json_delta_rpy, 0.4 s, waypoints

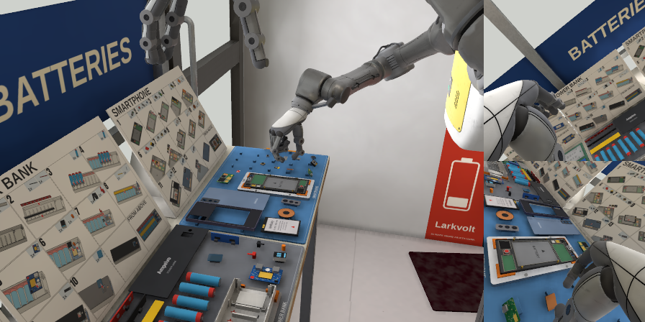R 503 -168 895, -10 14 -99, 72 69 2, 14, tips 16 29 122, 18 72 124, 7 47 80, -11 43 71. L 483 506 1346, 0 0 -100, -100 0 0, 104, tips 9 10 133, 25 -112 135, 6 -113 135, -11 -113 131. Base. Camera 299 1016 1464, 25 -87 -43, -96 -27 -1

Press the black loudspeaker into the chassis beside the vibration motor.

{"right": {"position": {"x": -44.9, "y": -46.7, "z": -1.3}, "rotation": {"roll": 0.0, "pitch": 0.7, "yaw": 27.3}, "grip": 0.13, "thumb": {"thumb_x": 0.4, "thumb_y": 0.5, "thumb_z": -0.1}, "index": {"index_x": -0.2, "index_y": -0.6, "index_z": -0.2}, "middle": {"middle_x": 0.0, "middle_y": 0.1, "middle_z": 0.1}, "ring": {"ring_x": 0.0, "ring_y": 0.1, "ring_z": -0.1}}, "left": {"position": {"x": 0.0, "y": -0.2, "z": 0.1}}, "base": {"forward": 0.0, "left": 0.1, "turn_left": 0.0}}
